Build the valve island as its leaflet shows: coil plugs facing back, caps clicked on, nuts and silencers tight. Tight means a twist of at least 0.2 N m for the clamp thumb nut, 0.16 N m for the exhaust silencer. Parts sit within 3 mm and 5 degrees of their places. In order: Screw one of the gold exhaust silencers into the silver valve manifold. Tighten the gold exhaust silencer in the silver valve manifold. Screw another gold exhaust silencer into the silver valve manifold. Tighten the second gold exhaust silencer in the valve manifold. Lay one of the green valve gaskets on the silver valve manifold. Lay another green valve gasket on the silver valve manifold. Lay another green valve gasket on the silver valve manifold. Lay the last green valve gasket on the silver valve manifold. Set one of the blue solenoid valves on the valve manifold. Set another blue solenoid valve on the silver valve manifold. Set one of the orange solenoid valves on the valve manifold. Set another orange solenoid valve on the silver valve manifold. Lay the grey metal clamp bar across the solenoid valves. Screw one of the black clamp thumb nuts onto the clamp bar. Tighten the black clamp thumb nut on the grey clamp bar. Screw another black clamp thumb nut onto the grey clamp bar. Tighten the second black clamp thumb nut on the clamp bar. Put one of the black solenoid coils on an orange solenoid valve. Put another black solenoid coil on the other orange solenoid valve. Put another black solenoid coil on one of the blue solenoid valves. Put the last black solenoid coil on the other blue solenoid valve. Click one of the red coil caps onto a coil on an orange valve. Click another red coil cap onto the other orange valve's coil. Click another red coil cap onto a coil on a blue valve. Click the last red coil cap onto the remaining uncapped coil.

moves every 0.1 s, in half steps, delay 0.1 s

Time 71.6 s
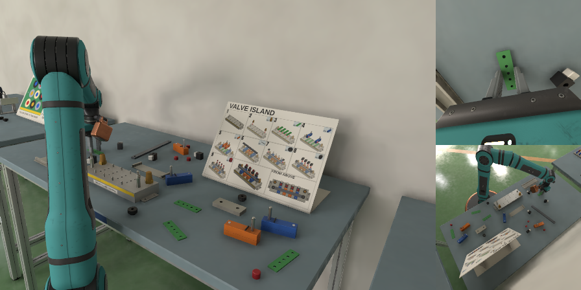C518 R364612571500600500562500579025

R529376442502460500500
R544368413500440500500
R560376383500420500500
R569394366500410500500
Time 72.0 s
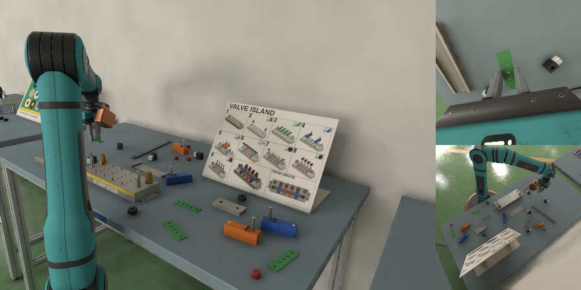C518 R369594562500600500542500591025

R575428357500404500500
R576458353500402498500
R576482351500400498500
R576494351500402498500
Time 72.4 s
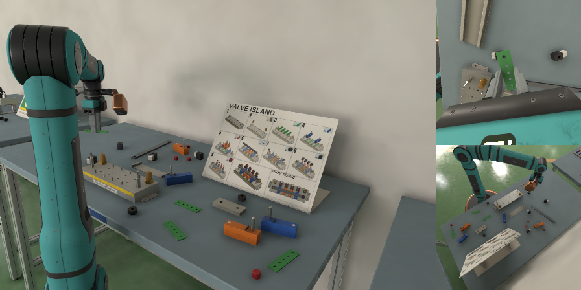C518 R380583539499600501490499600025

R574498353500404498500
R571498358500408498500
R564498373500418500500
R554502392500430500500
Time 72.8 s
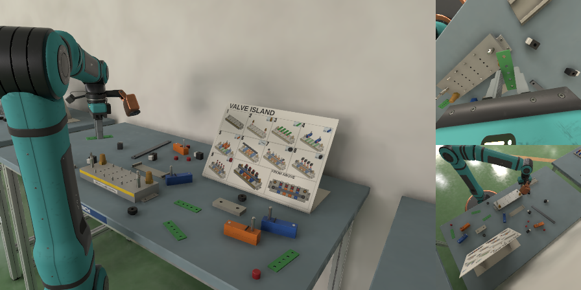C518 R392582516499600501441499581025

R539518422498450500500
R526538448500468498500
R513564472500482498500
R504580487
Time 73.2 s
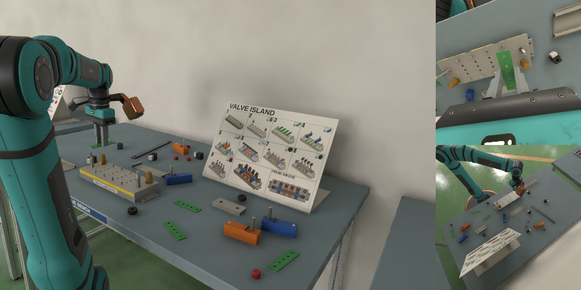C518 R398586504499600500421499561025

R501580494
R498570498500500500500
R498548498
R498528498
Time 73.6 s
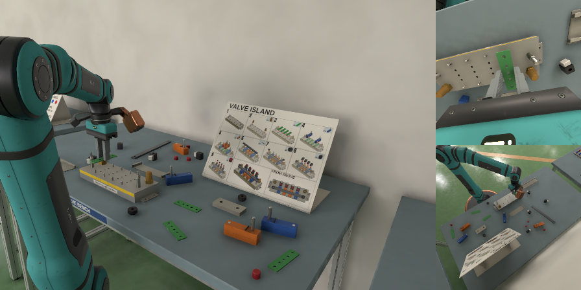C518 R399598503500600500420500559025

hold
R500504500
R500500500
hold
